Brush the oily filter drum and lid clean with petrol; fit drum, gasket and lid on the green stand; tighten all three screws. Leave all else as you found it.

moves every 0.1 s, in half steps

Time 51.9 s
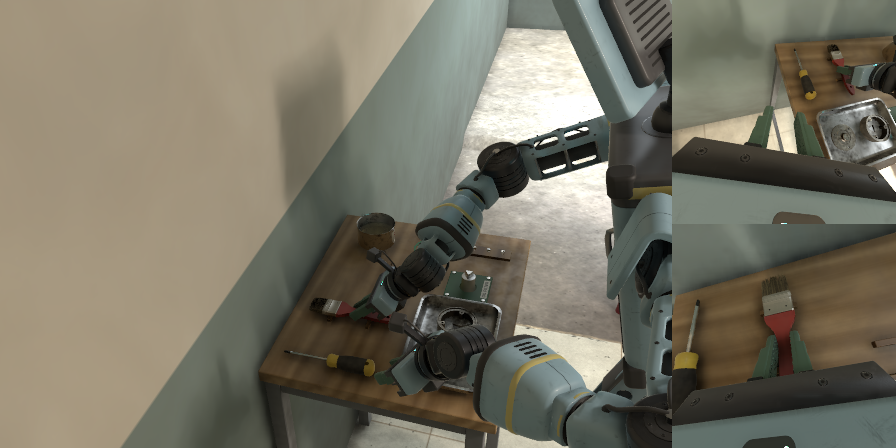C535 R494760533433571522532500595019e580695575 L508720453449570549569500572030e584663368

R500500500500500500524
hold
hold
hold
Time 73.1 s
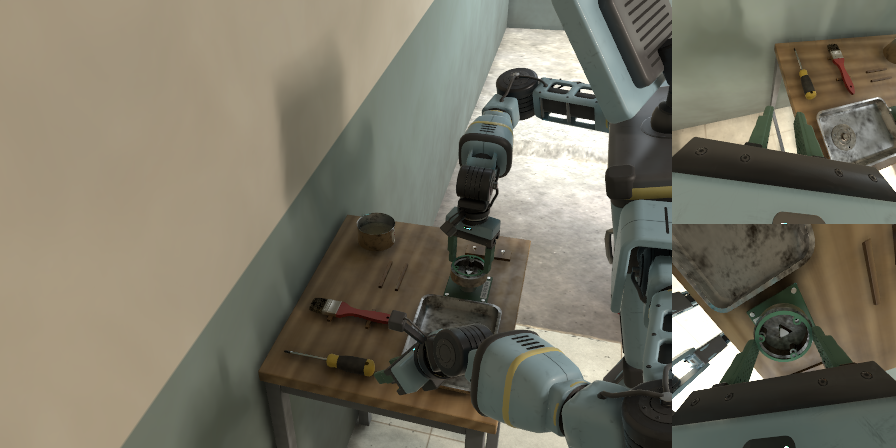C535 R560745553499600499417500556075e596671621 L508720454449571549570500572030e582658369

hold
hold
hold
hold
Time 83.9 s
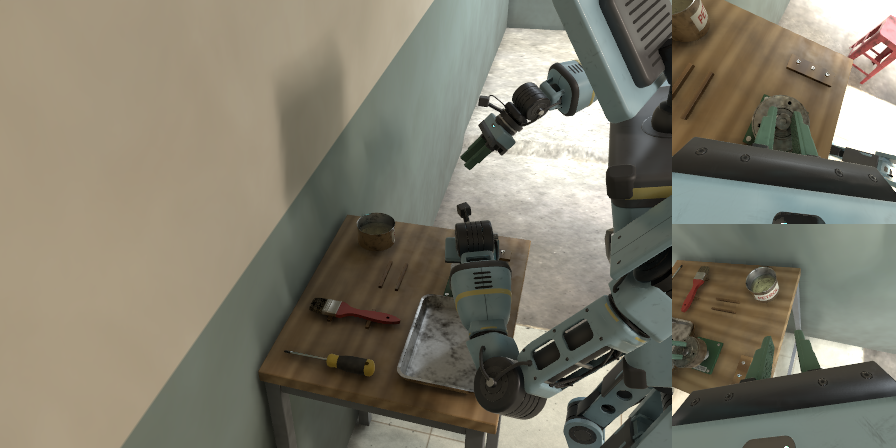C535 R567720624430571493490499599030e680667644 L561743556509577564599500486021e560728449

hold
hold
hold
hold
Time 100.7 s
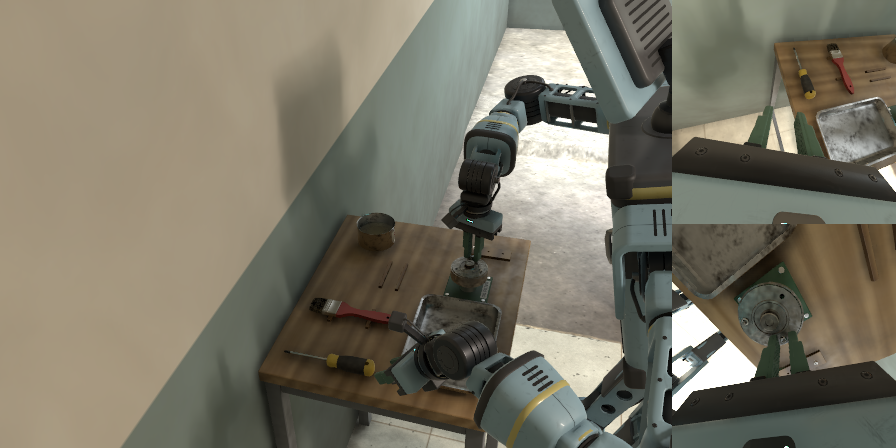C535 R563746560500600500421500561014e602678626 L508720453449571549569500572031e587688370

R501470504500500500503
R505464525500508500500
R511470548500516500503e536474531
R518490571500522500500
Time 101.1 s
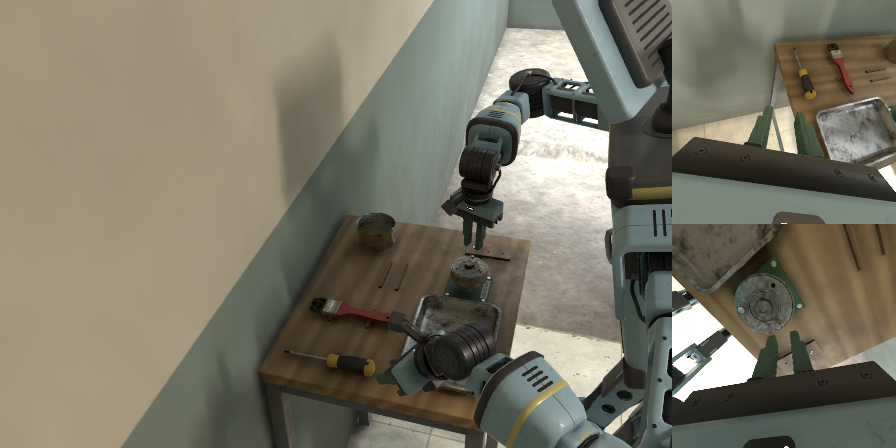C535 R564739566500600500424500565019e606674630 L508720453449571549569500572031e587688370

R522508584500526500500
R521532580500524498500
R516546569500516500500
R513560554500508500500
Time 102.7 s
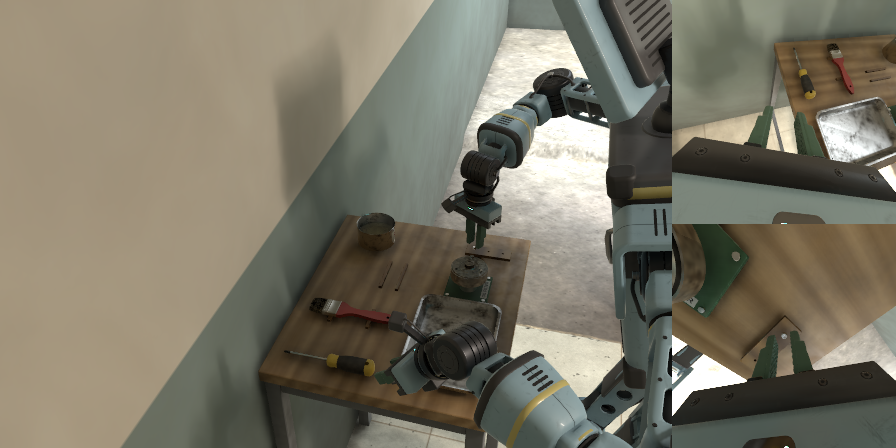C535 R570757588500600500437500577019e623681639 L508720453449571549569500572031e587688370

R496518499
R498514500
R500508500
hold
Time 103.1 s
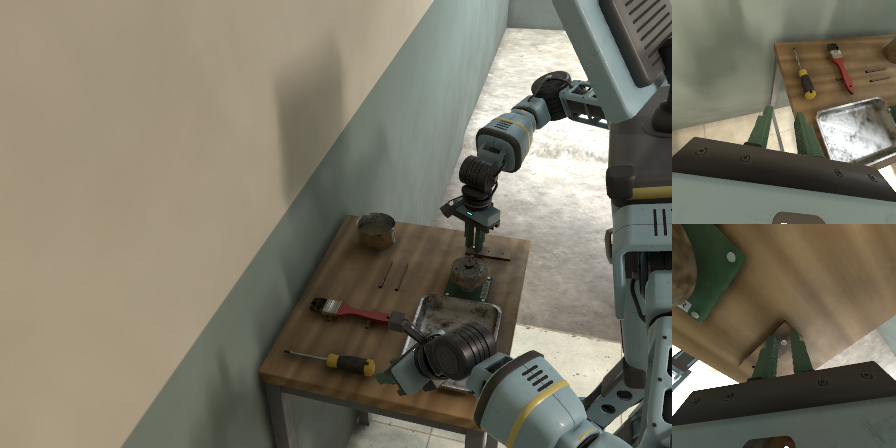C535 R569760588500600500437500577019e623682639 L508720453449571549569500572031e587688370

hold
R500500498500500500481
Re496492499
hold
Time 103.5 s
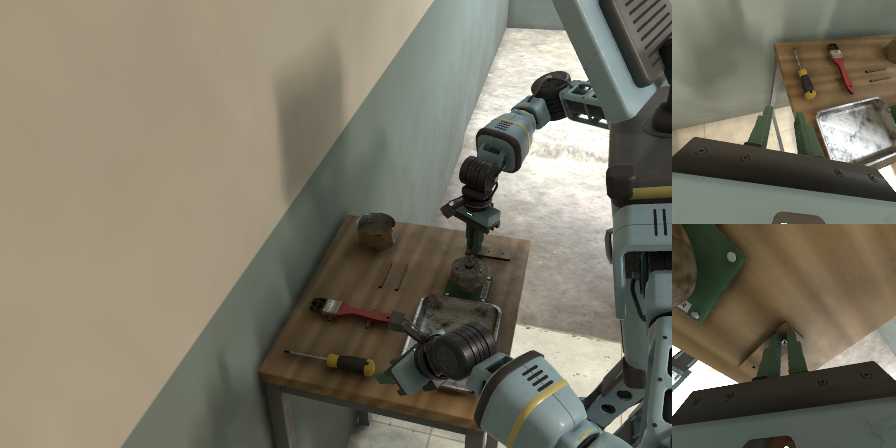C535 R569760587500600500437500577011e622682638 L508720453449571549569500572031e587688370

hold
hold
hold
R500492500
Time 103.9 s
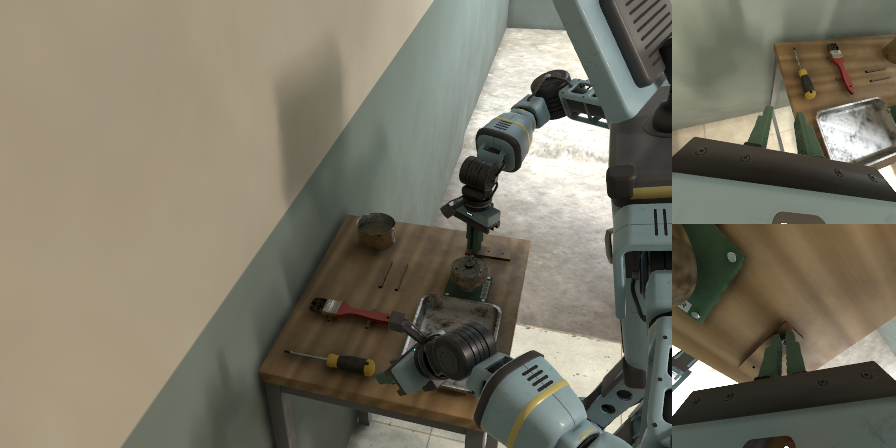C535 R569760587500600500437500577008e622681638 L508720453449571549569500572031e587688370

R500480500
R497456492
R493432481
R484420467
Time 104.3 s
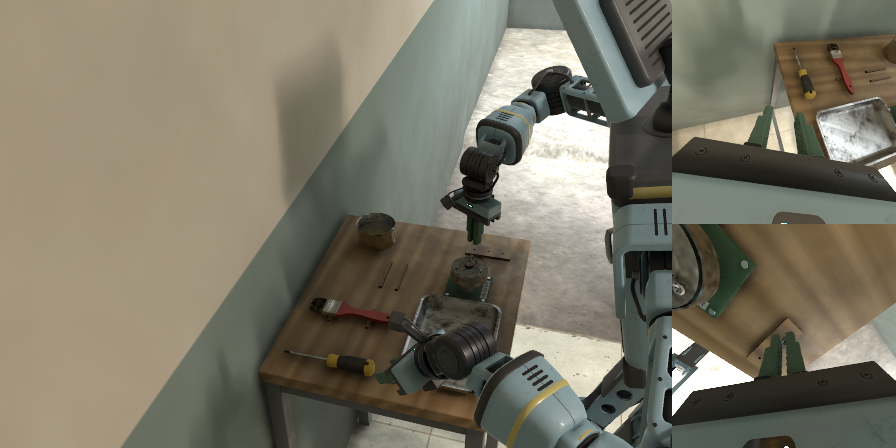C535 R568751586500600500437500577008e622678639 L508720453449571549569500572031e587688370

R480426455500498500500
R471444435
R463466420
R458484411e417494444
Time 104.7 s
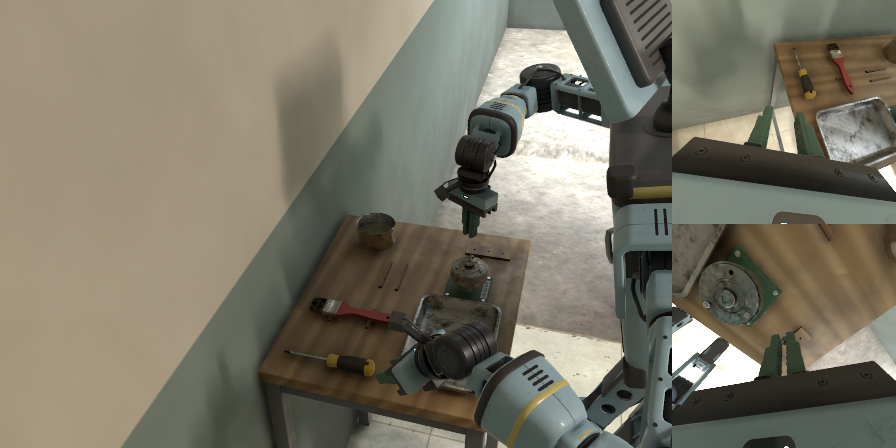C535 R563740575500600500436500577008e610674633 L508720453449571549569500572031e587688370

R458492409
R459500415
R466506427
R477514450
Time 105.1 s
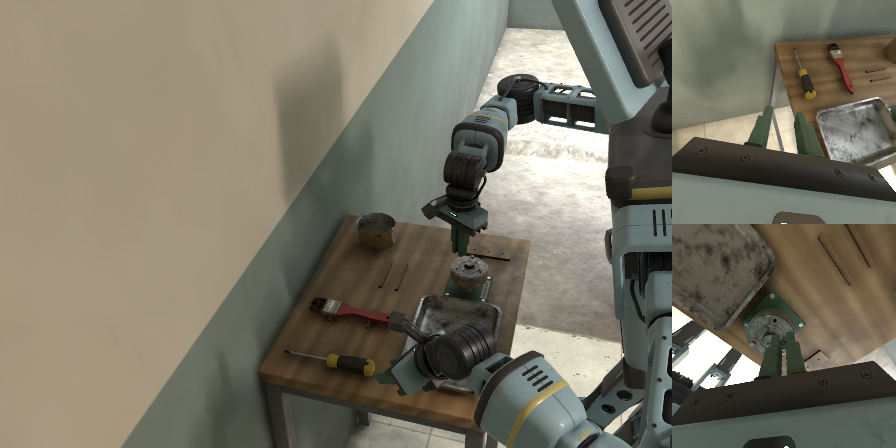C535 R554739554500600500436500577008e595675619 L508720453449571549569500572031e587688370

R488518474
R495512491
R498506498
hold
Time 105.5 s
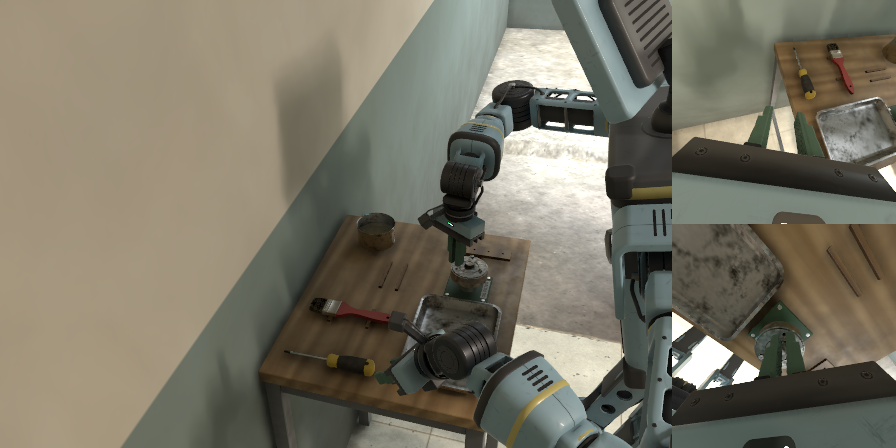C535 R552741551500600500436500577008e593677616 L508720453449571549569500572031e587688370

hold
hold
hold
hold
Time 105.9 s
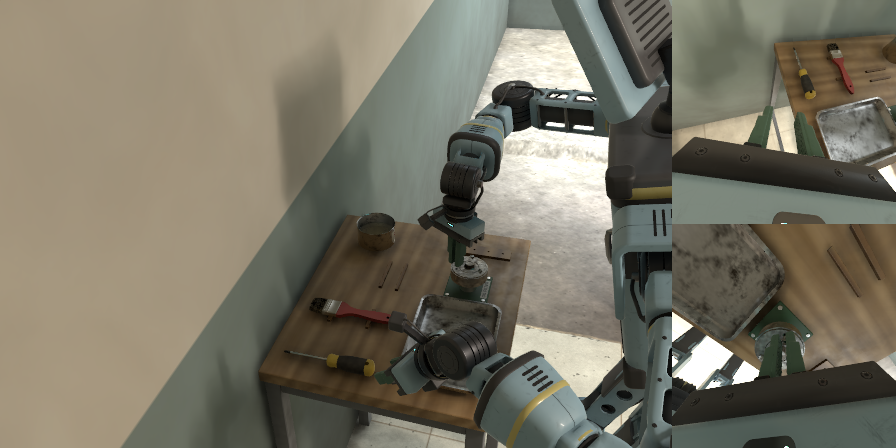C535 R552741551500600500436500577008e593677616 L508720453449571549569500572031e587688370

R500502500
R500506502
R500512502
R500512500
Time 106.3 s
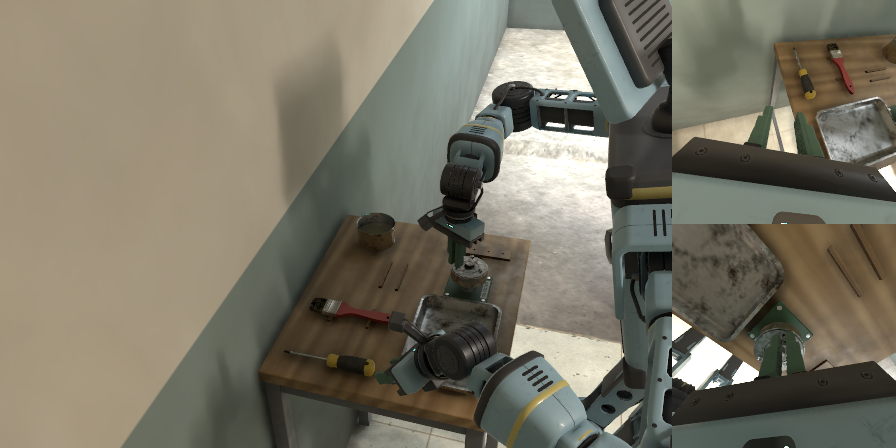C535 R552743551500600500436500577008e593677616 L508720453449571549569500572031e587688370

R500512500
R500512500
R500510500
R500506500
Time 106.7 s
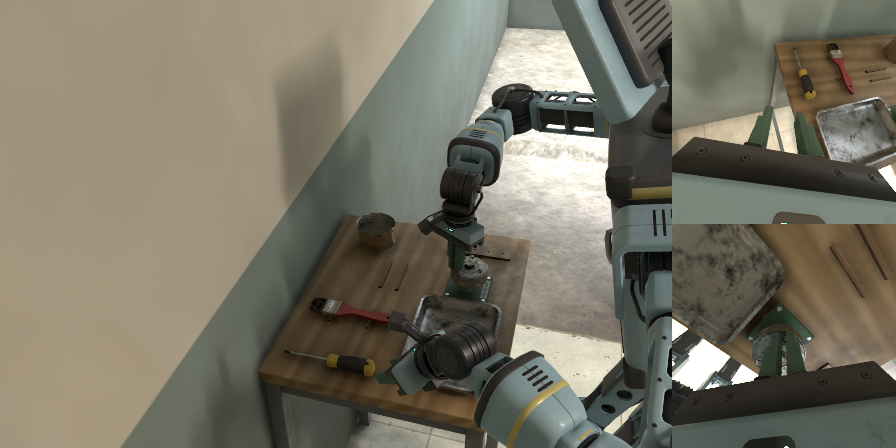C535 R552745551500600500436500577008e593679616 L508720453449571549569500572031e587688370

hold
hold
R502500500502500500510
R502500500502500500506
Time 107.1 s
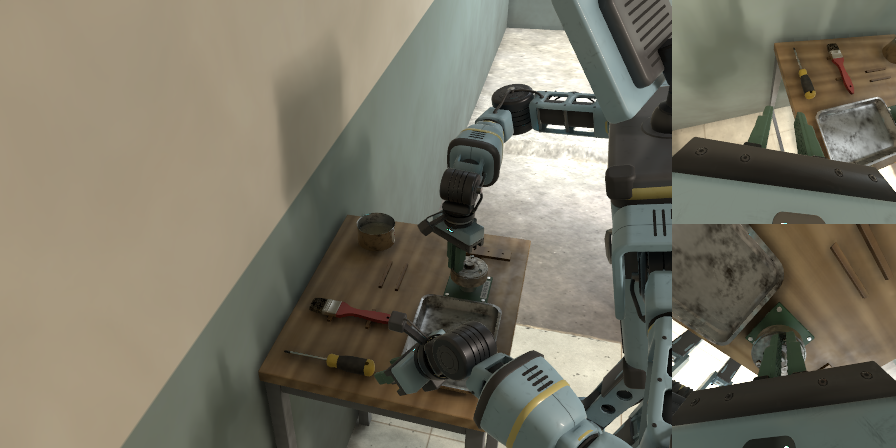C535 R552745551500600500436500577009e593679616 L508720453449571549569500572031e587688370

hold
hold
hold
hold
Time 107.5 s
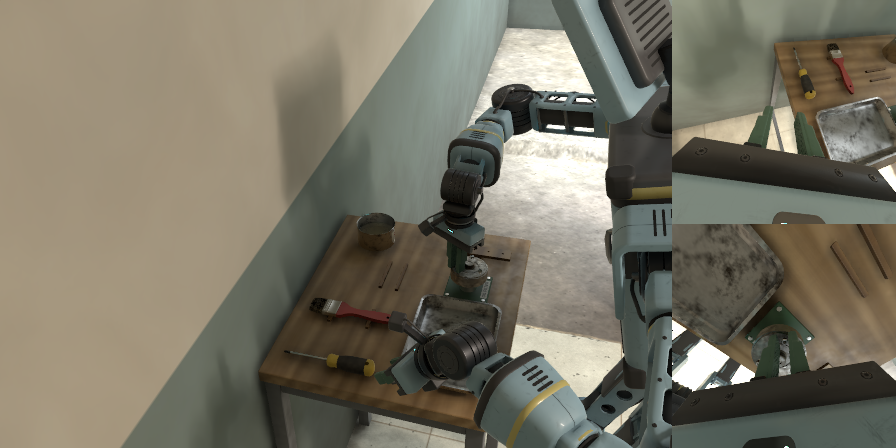C535 R552745551500600501436499577014e593679616 L508720453449571549569500572031e587688370

R500484500 L494506513498496498500
R500468500500500500503 L486512526497492493503e461512521
R503462519497504506500 L477514537495490491500e451560544
R508464542494510511500 L475520547493488489500e444592567
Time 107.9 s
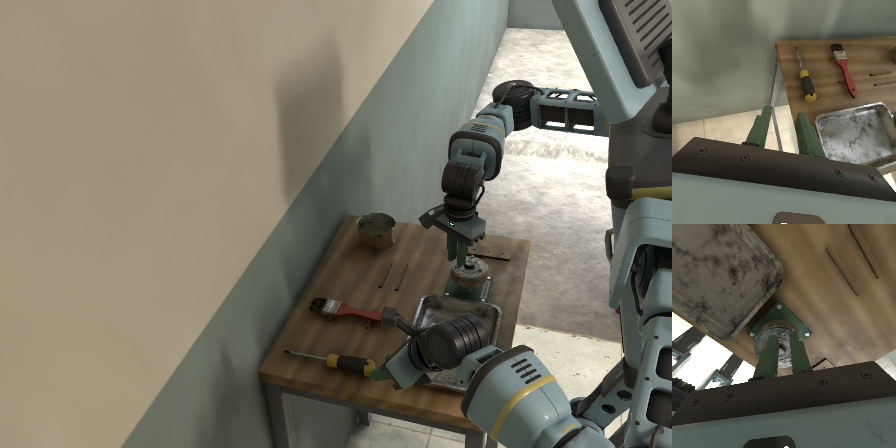C535 R553740552498600500437499578017e594676618 L505722458450574545566499575034e581693374

R511462562491514519500 L474518557492488489500e436584580
R517470583490518525500 L471522563490486486500
R522474600488522529504 L466522566490484486504
R523478606486522530500e634492580 L466524566490482484500
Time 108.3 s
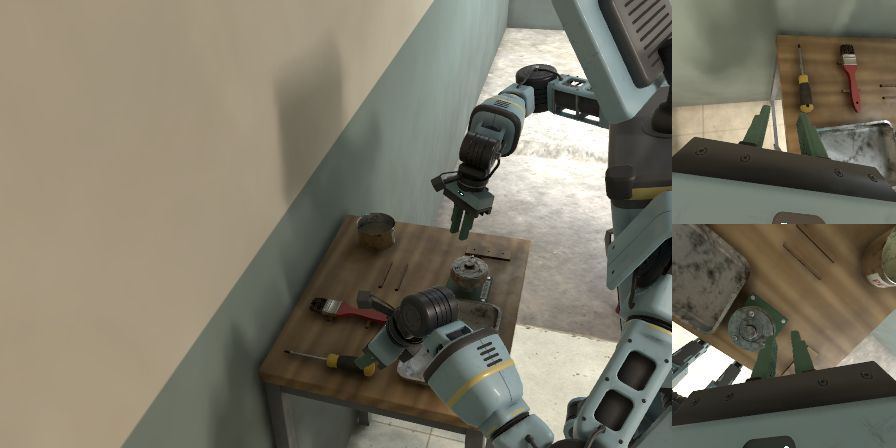C535 R555734566483598495446495584021e613674635 L499726469453580536559498581038e566708393

R521476608488522531500e642490567 L467524564490482486500
R521474606488524531500e646492551 L469528560492484487500
R523476606486524530505e648492537 L472534557492486487500
R523474608488524531500 L475536551493488489500
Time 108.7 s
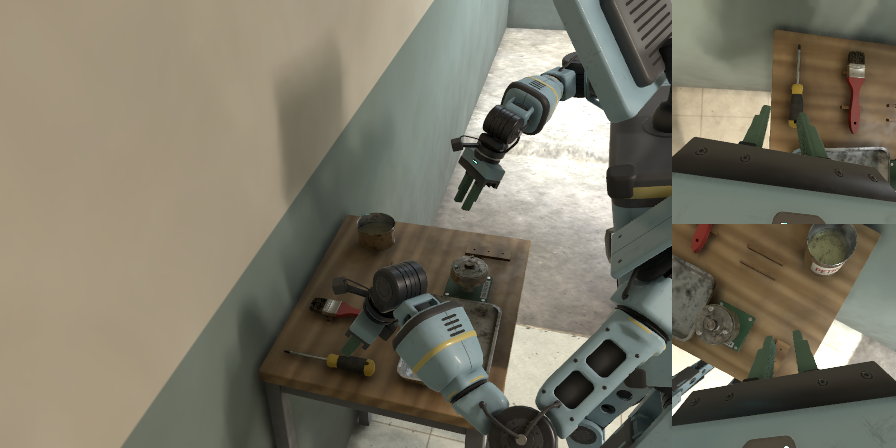C535 R561728592457590490465494594026e644672646 L492733484459588524547498588038e555713412

R523472610488524531503 L477538547493488491500
R523470610488524531500 L478538541493488493500
R522476604488522529500 L481540538495490491500
R516480585490518525500 L486534530497492493500
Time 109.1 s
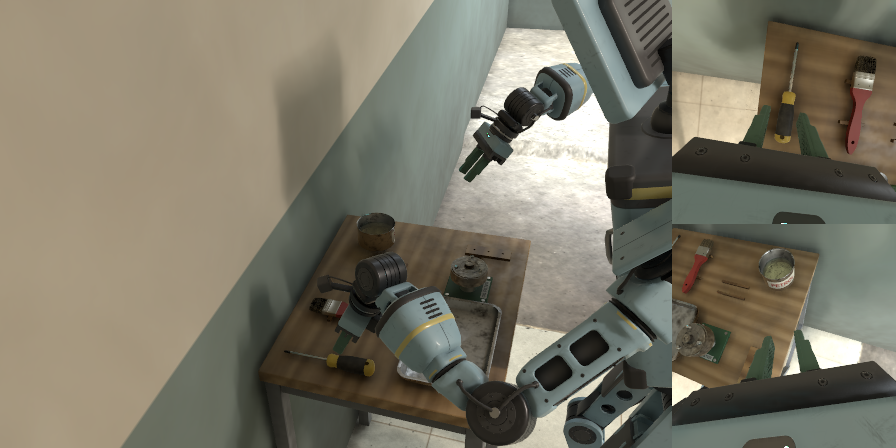C535 R565723613439579491481497598029e672669646 L488740493463591517540500592038e551714426

R512484560493514519500 L489522523497494495500
R506490531 L494512511
R503496510498502502500 L497504504
R500500502
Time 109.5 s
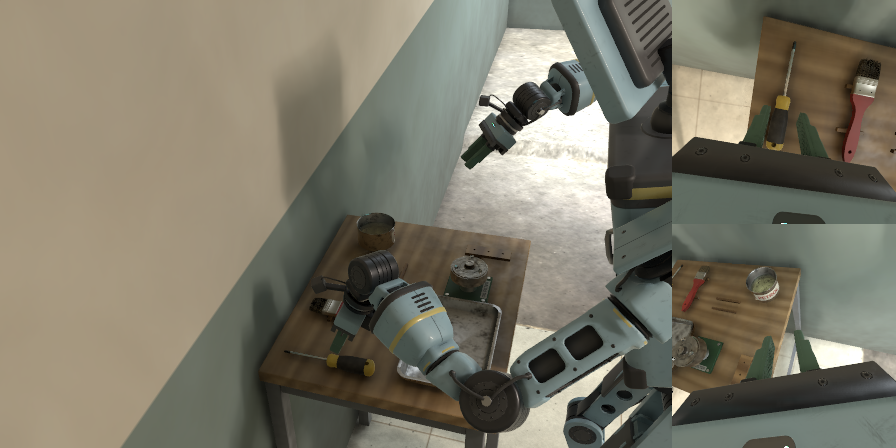C535 R567720624430571493490500599029e680667644 L485745497465593514537500593038e550715430

L500500500
hold
hold
hold
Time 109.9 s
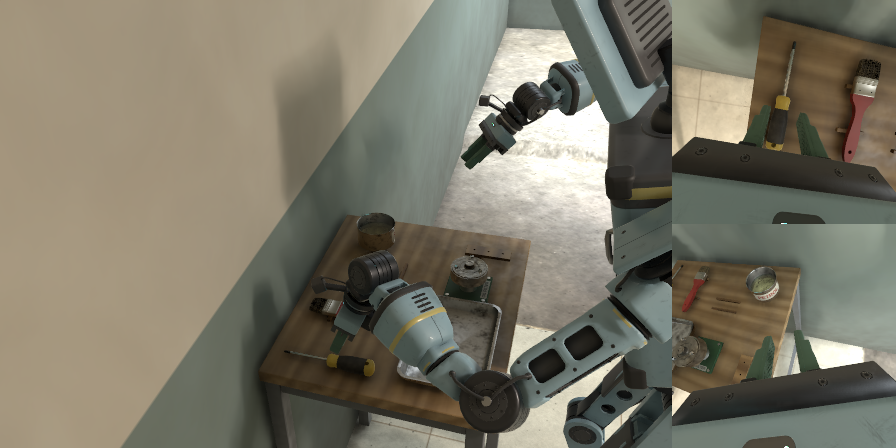C535 R567720624430571493490500599029e680667644 L486745497465593514537500593038e550715430

L496514499
L492530501500498500497
L490544503
L486548502
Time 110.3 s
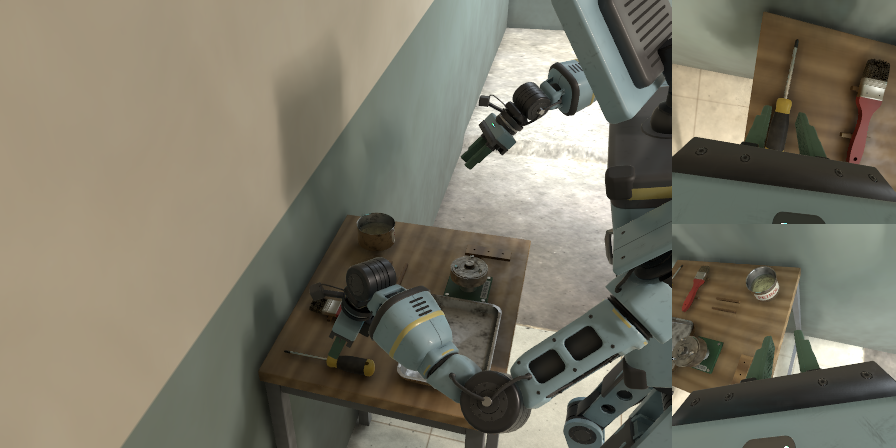C535 R567720624430571493490500599029e680667644 L484750497465593514536500593035e550716431

L488546502
L490538503
L492528503
L494520501
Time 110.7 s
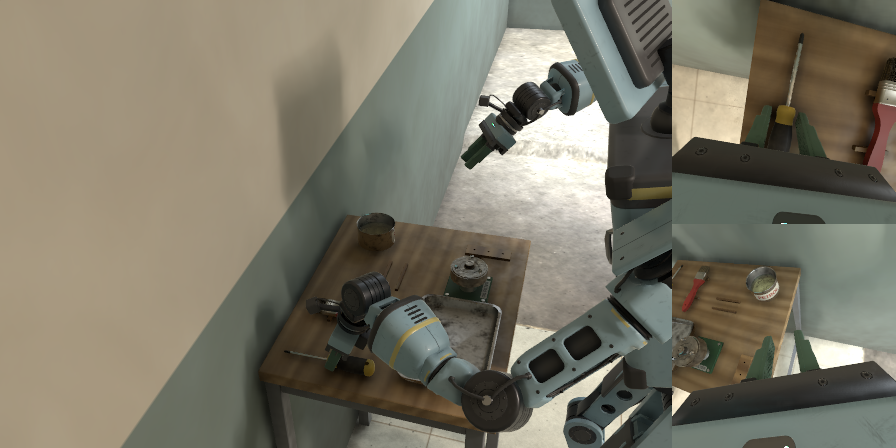C535 R567720624430571493490500599029e680667644 L482758498465593514536500593035e551718433

hold
hold
L500500500500500500465
hold
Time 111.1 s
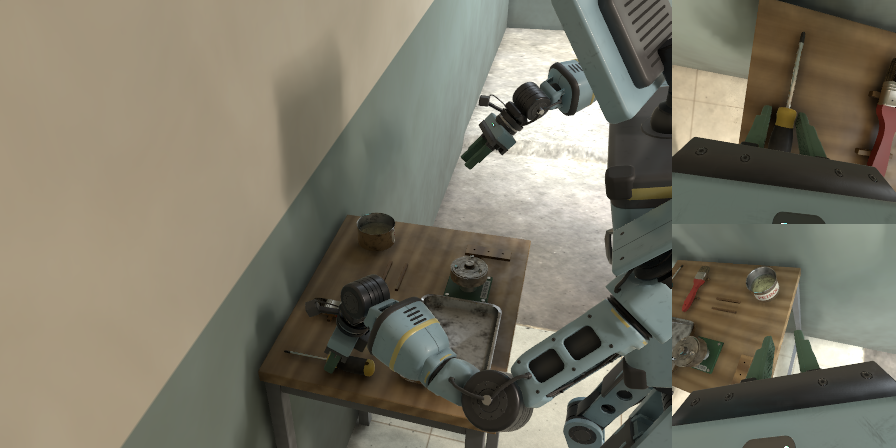C535 R567720624430571493490500599029e680667644 L481760498465593514536500593035e551718433

hold
L498500500
hold
hold
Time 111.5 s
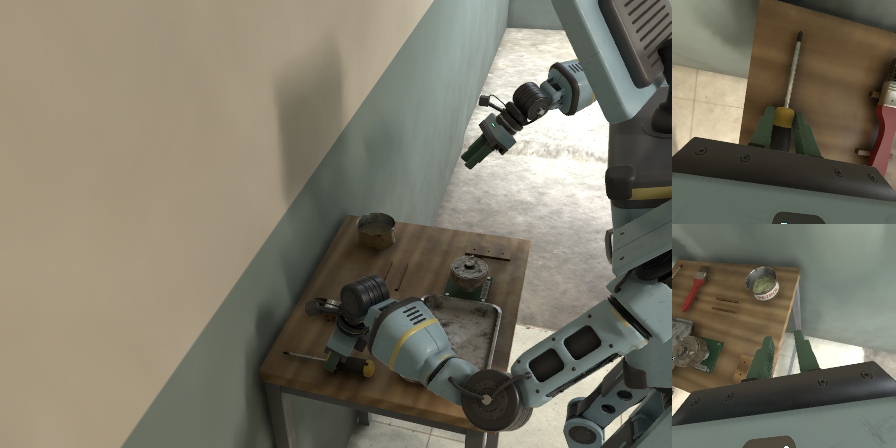C535 R567720624430571493490500599029e680667644 L481760498465593514536500593026e551718433

hold
R495488481509484505504 L500490500
R488476460519466509510 L504478503
R482464439528450514500 L515454508
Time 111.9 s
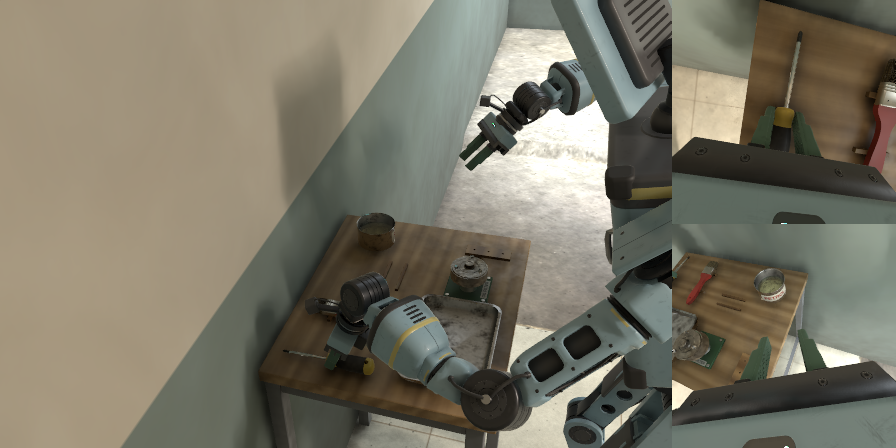C535 R566718622429570490482495598039e679667645 L481758498465593513536500593026e551717433

R480456425534436517506 L526436516
R479452418538430517500 L533426521501496496500
R481454419538430517505 L539428524503490492500
R482456417538430517500 L550430529508480487500e484476514
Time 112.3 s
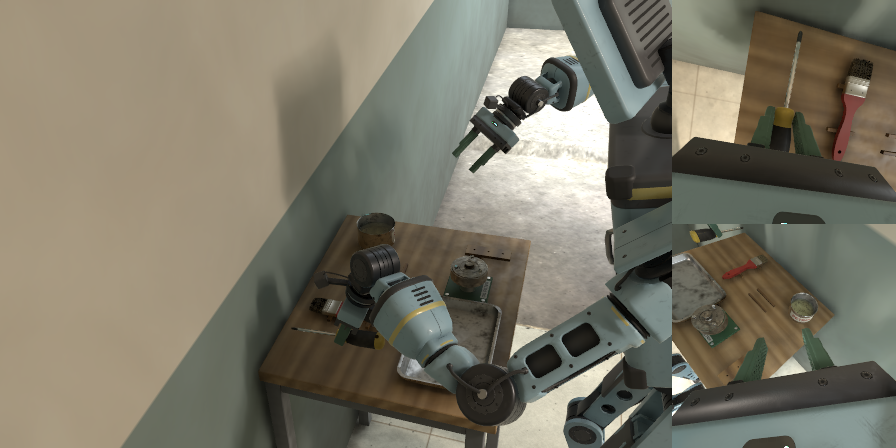C535 R562708603430566472438464570050e673668646 L488743502467593513533498595026e549714434

R482454417538430517503 L560432535513468480500e476462511
R481456419538430517500e430492506 L569436540516456472500e472458512
R481460421538430517500 L577442543519446464500e475462517
R483460421538430519500 L578446545524442461500e480466513
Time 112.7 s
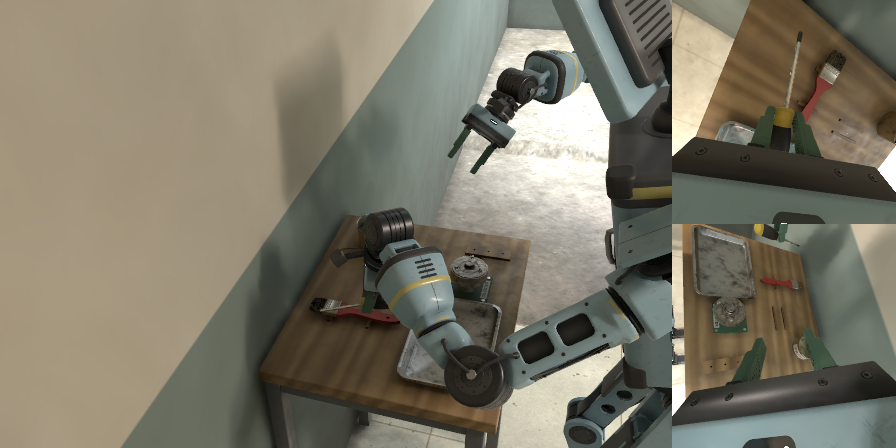C535 R558699588439567457421444525053e658666648 L501731509477596516506485599026e544706437

R483460419538430519500 L578446549524440461500e482466510
R483464419538430517500 L578458547524440461500e485470504
R481462421538430517503 L574464547524440461500e490478499
R481462423538430519500 L572474547524440461500e500502502
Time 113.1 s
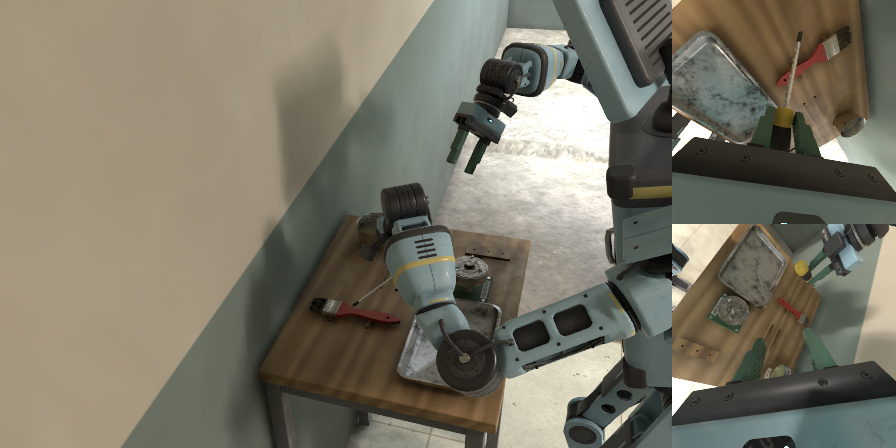C535 R554691570455573449432435467053e636663645 L517720519495596527458474587026e541700438

R483466423538432519500 L570480546524440461500
R481472423536434517500 L568484546524440461500
R480480426532440515500 L564484545523442463500
R483502449521464509500 L553488536519452468500
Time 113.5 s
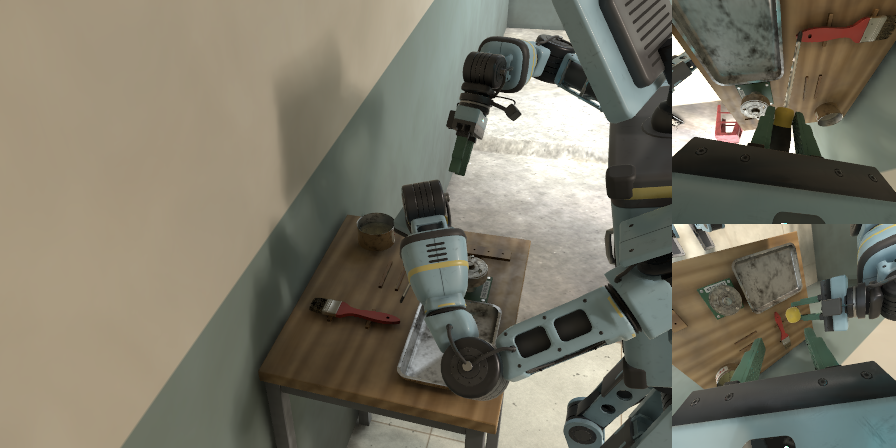C535 R550684552472583451473445421056e614657635 L534715530506588546415480549026e544708441

R488520472507488505500 L540492528514464476500
R493520489 L524494518508478487500
R498510498 L511498510503492494500
R500502500500500500500
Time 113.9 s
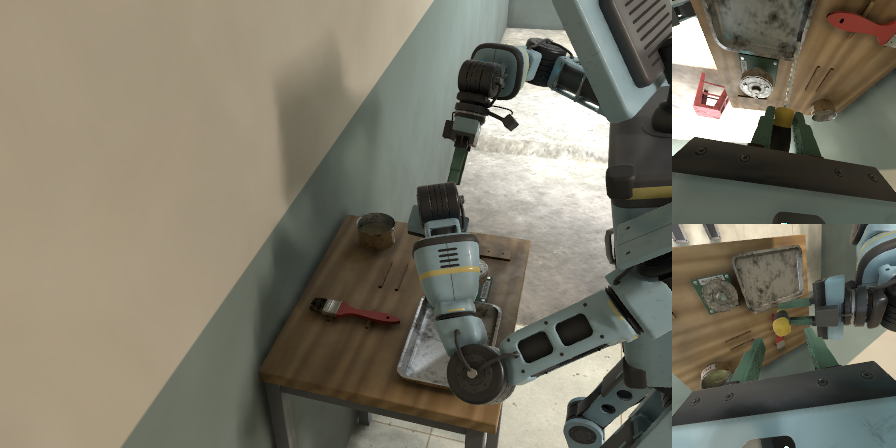C535 R548687548473584453479447418056e610657633 L539714534507584554406488532026e546712442

hold
hold
hold
hold
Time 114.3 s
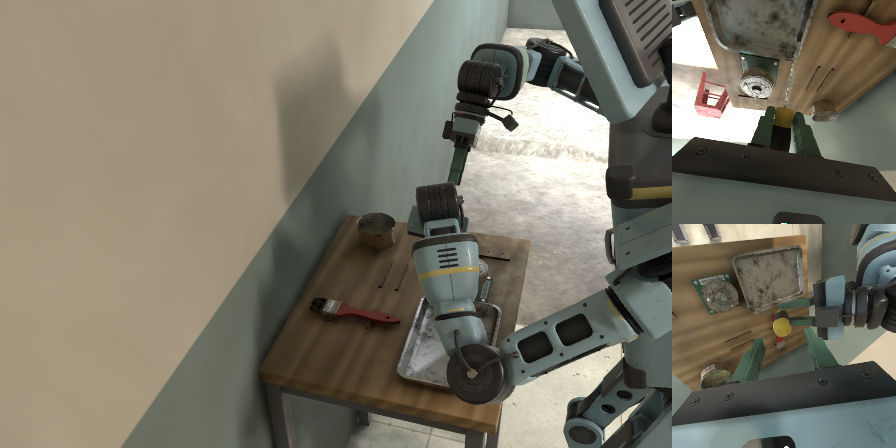C535 R548687548473584453479447418056e610657633 L539714534508584553406488533026e546712442

R494508497500500500497
R491520493500500500494
R486534488
R482542483500502500497e485512490
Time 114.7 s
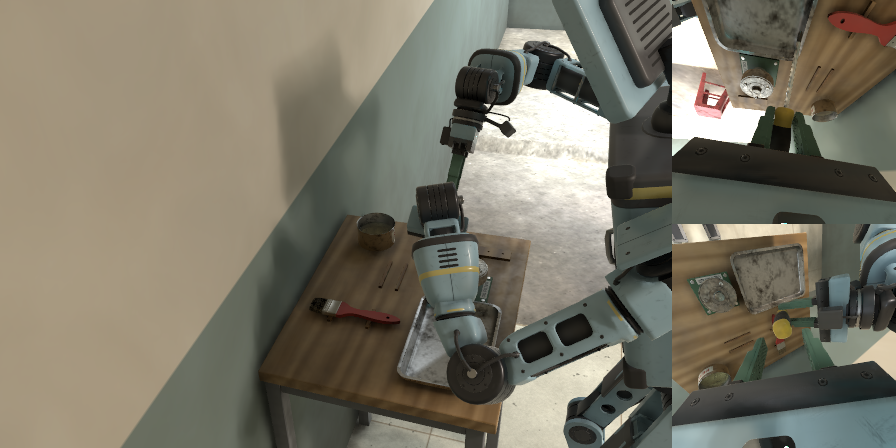C535 R546691546473584453479447418050e608659632 L539714534508584553406488533026e546712442

R481550477e480516487
R480552473500500500497e476520482
R482558471e474526482
R484550471e477522481
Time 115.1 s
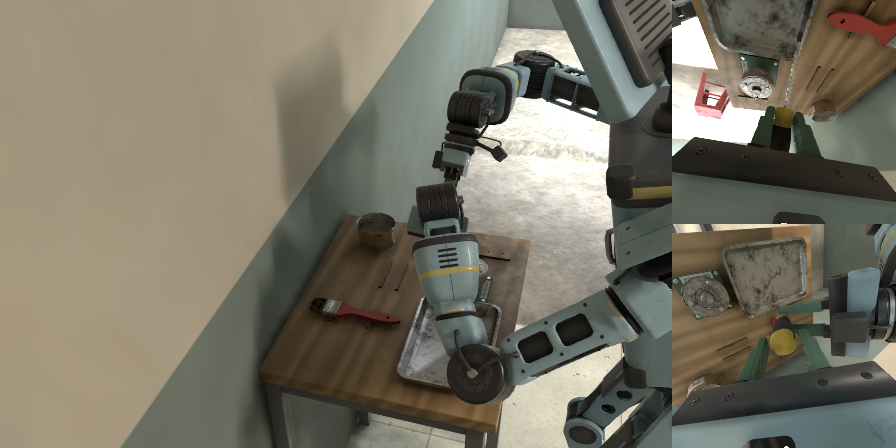C535 R542701541473584453478447418044e603663628 L539714534508584553406488533026e546712442

R489540478
R492520487
hold
R500504498498500500497
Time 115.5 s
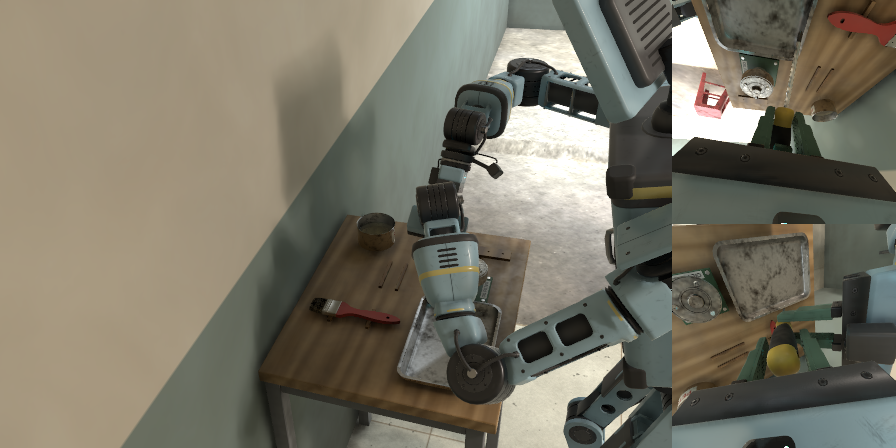C535 R540708537473584453478447418044e601666626 L539714534508584553406488533026e546712442

R500500500500500500497
R500500500500500500460
R500498500500500500460
hold
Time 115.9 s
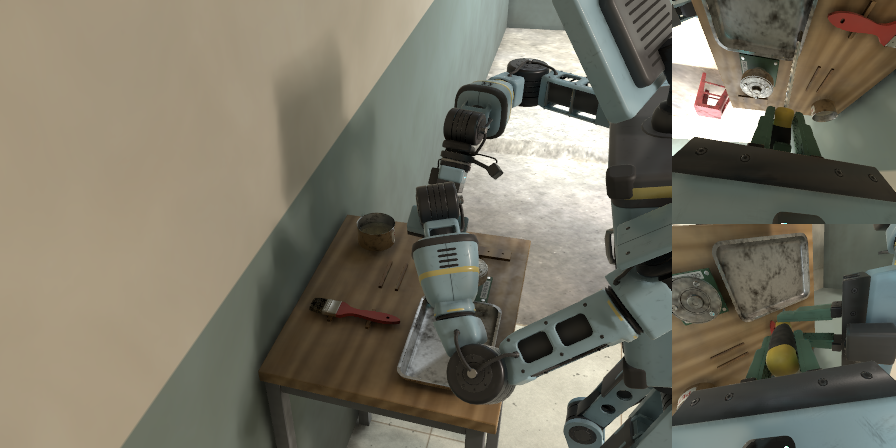C535 R540708537473584453478447418029e601666626 L539714534508584553406488533026e546712442

hold
hold
R500500500
hold
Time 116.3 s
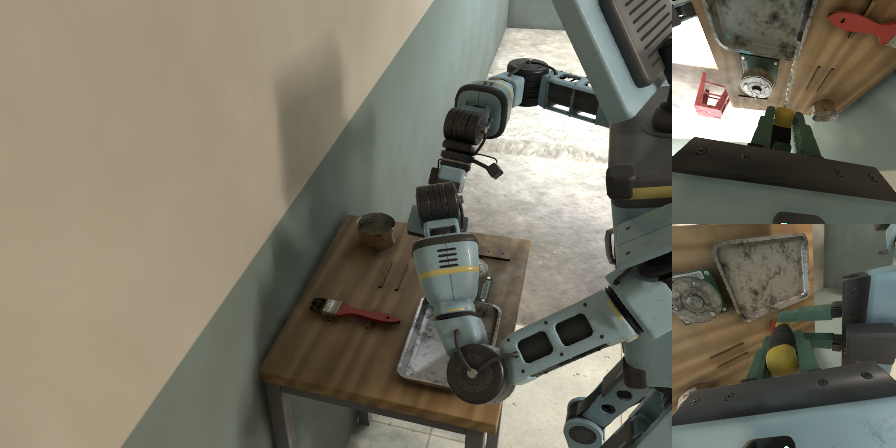C535 R540708537473584453478447418029e601666626 L539714534508584553406488533026e546712442

hold
L500500500500498500519
hold
hold
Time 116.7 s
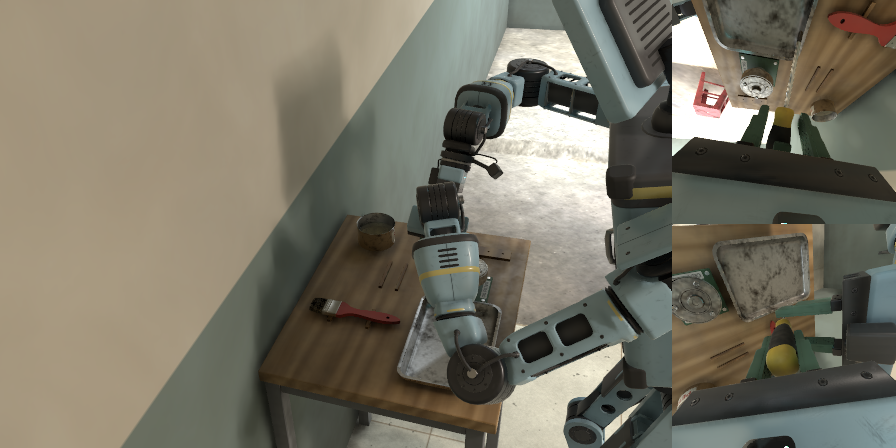C535 R540708537473584453478447418029e601666626 L539714534508584554406488532045e546712442

hold
hold
hold
L497468479
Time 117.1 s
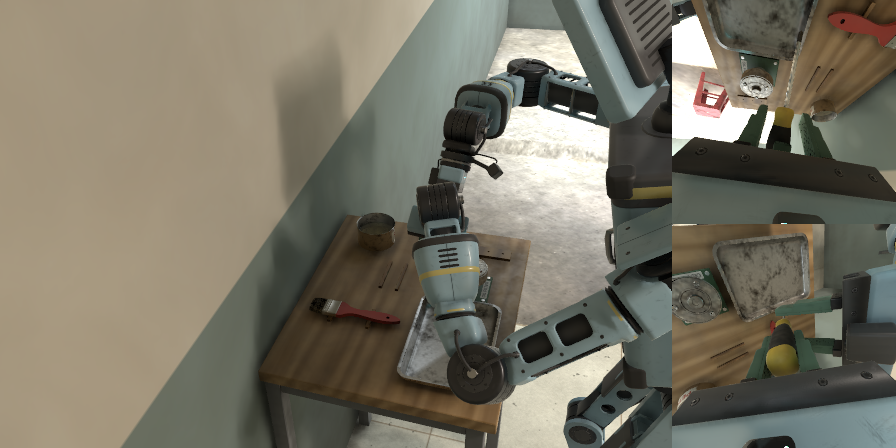C535 R540708537473584453478447418029e601666626 L539714534508584554406488532045e546712442

R502498500500504500500 L492440454500504502500
R514492502503516492500 L483448435496518516500
R525488506506530487500 L478482424492532529497
R531484506506538483500 L471504419488542539500e493460418
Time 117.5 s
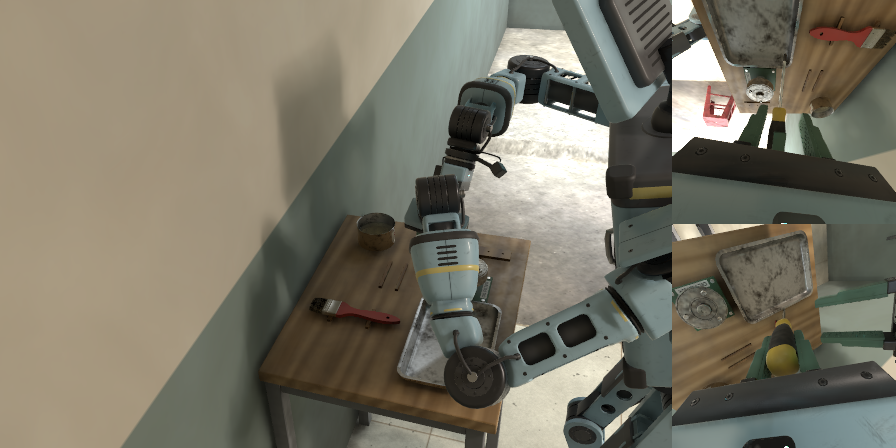C535 R543707538472586458466450420029e601664626 L536705522504586550412479544042e543705434

R533482507506540483500 L467516417486548544500e498460411
R533482507508540483500 L466520414485550546500e510470415
R533486509509540481500 L466522414485550546496
R531486508507538481500 L465518416485550546500
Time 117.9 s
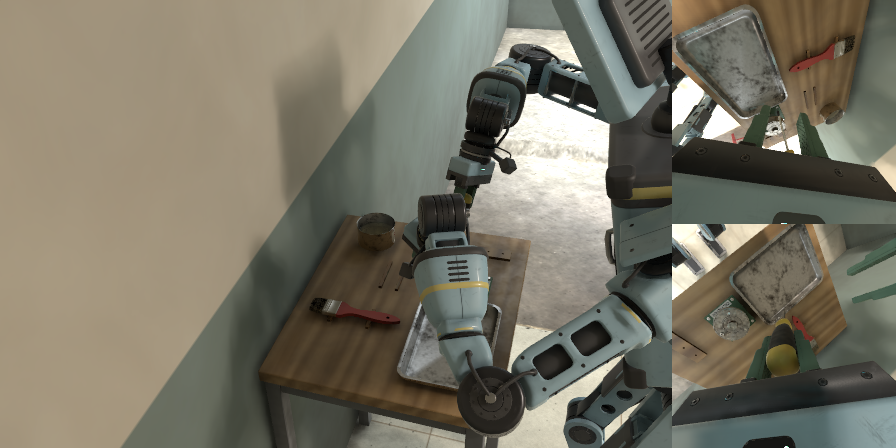C535 R550703540473592471438461432029e600656624 L529709503491591541445461573038e545699415

R531488508506538483500 L465520418485550546500
R529490508506540483500 L465518420485550546500
R527492510506540483500 L465518418485550548496
R525496512506538483500e496472487 L467518419485550548500
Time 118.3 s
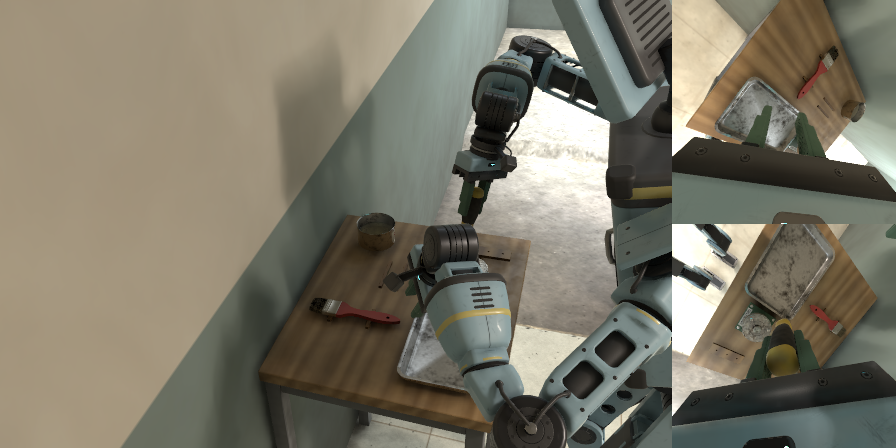C535 R556701542479596483416473452029e599651622 L521713486473589538491459591034e555694396

R525498512506538483500 L467516419485550546500
R523496511508540483500 L465516420485550546500
R520500513509540481500 L465516420485550546497
R518500513506538483500 L465514420485550548500
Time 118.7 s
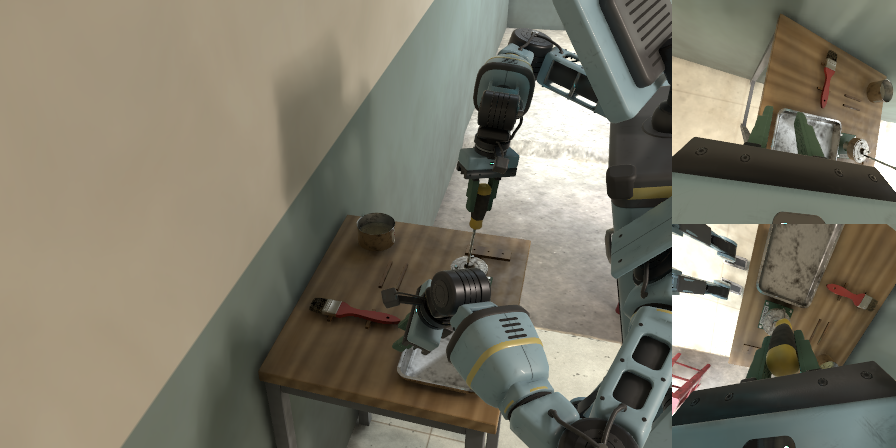C535 R561701544489599494403488478029e597647619 L514717468458581541537474589031e571683377

R518500513506538483500 L469514423485550546500
R517500510506532487500 L474510438488542539500
R513500508504522488500 L480506453492530529500
R507500505503514492500 L488504474495516518500
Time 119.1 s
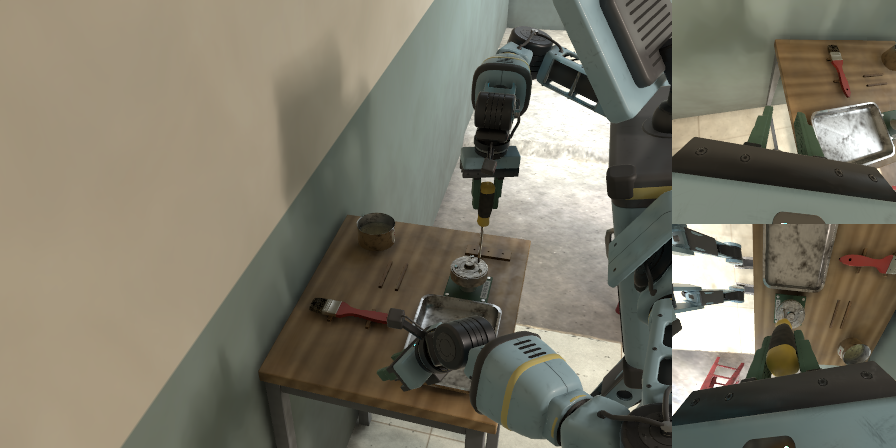C535 R565701547499600499400499501029e597645618 L509720454450572548567497574031e583666368

L495502491497506508500
R500500500500502500500 L498502500500502502500
L500500500
hold
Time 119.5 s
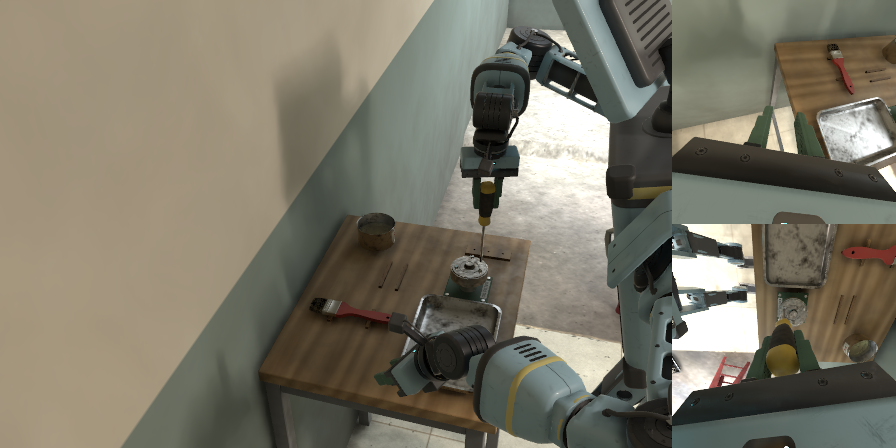C535 R565701547500600500400500504029e597645618 L508720453449571549570500572031e584664368

hold
hold
R500500502500478500500
R500498502500452500500
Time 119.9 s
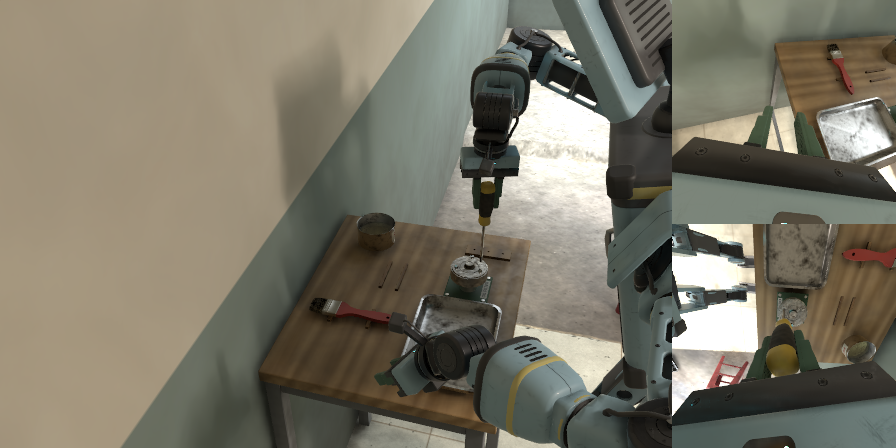C535 R565701547500600500400500498029e597645618 L508720453449571549570499572031e584664368

R497498504500430500500e500508502
R497500506500414500500
R495500503500404500500
R496500501500402500500e496514499
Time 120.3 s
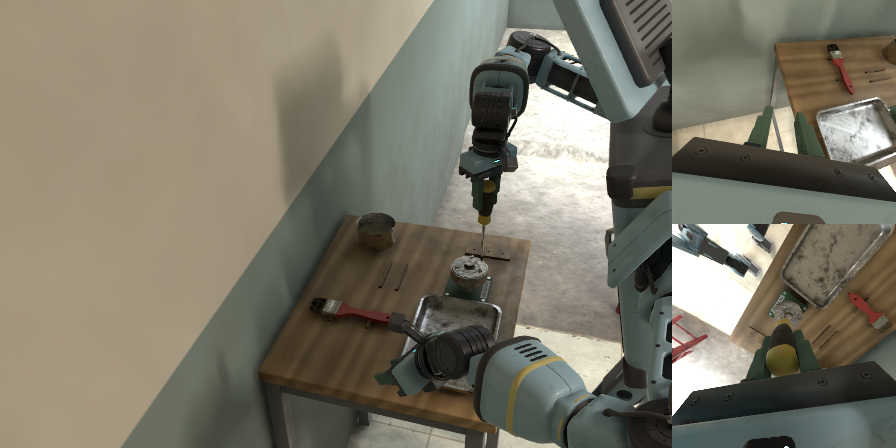C535 R565701548500600500414500449029e596649619 L508720453449571549570499572031e584664368

R496500499502402500500
R496502497502404500500
R497502495500404500500
R499502496500406500500e494510497
